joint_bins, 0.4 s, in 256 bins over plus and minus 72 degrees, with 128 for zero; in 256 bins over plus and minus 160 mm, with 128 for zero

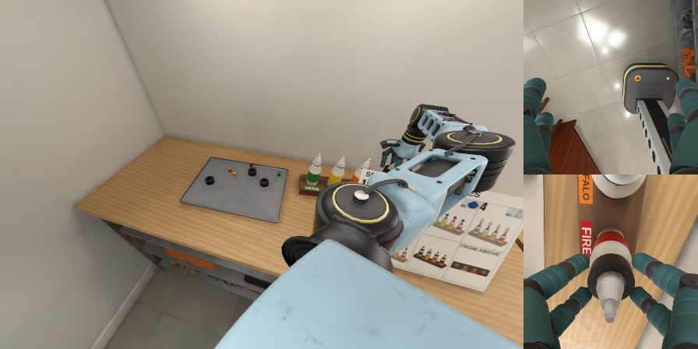R joints 82 124 -101 47 106 -80 -19, -21 -781 156, 0 0 -100, 51 -86 0, 37, tips 18 -27 131, 19 27 131, -19 27 131, -19 -27 131. L joints 105 70 -94 103 -83 98 -57, 454 341 265, 0 0 -100, 0 -100 0, 112, tips 19 66 131, 19 -66 131, -19 -66 131, -19 66 131. Torso joints 781. Base. Head -54 44. Camera 99 -68 624, 42 -58 -70, -81 -58 0

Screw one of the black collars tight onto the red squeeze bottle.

130 128 129 128 126 127 106 86 128 128 128 128 128 128 128 128 128 128 128 128 128 128 128 128 128 128 128 255 128 128 128 128 128 128 128 128 128 128 128 128 128 128 128 128 128 128
